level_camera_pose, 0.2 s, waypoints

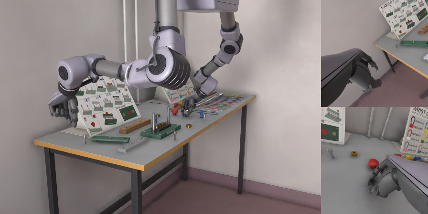R 141 476 1866, -28 94 -20, -57 0 82, 8, tips 15 29 124, 22 61 126, 5 43 68, -11 41 60, -27 39 55. L -309 315 1124, 10 99 10, 71 0 -70, 15, tips 15 -25 124, 22 -67 126, 5 -44 74, -11 -40 66, -27 -38 59. Base. Camera 496, 0 23 97, 100 0 0
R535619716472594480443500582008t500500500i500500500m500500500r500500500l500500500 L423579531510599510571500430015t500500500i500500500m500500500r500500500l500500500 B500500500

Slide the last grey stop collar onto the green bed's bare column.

R535616715472594480442500582000t501504499i500496499m500500501r500500501
